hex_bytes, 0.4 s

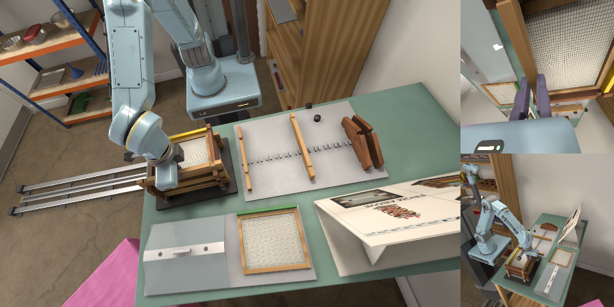R -239 490 246, 1 100 1, -17 -1 98, 11. Base. Camera 650, -16 86 49, 98 19 0

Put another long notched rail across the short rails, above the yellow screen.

7F58087F5800800800A30800800800
